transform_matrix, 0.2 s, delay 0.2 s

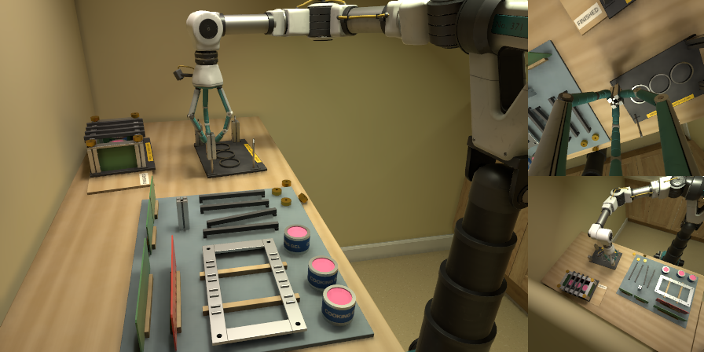R 527 -493 122, 1 3 -100, -86 -51 -2, 22, tips 0 -18 199, 13 8 199, -17 9 199. Base. Camera 683 558 521, -26 -86 -44, -96 28 1
matrix: 0.514 -0.858 0.013 0.527 -0.858 -0.514 0.025 -0.493 -0.015 -0.024 -1.000 0.122; gripper: 0.022; thumb: 0.000 -0.018 0.199; index: 0.013 0.008 0.199; middle: -0.017 0.009 0.199
base: 0.000 0.000 0.000

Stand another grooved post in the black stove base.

matrix: 0.514 -0.858 0.015 0.528 -0.858 -0.514 0.025 -0.493 -0.014 -0.026 -1.000 0.074; gripper: 0.007; thumb: 0.000 -0.012 0.197; index: 0.012 0.006 0.198; middle: -0.011 0.003 0.196
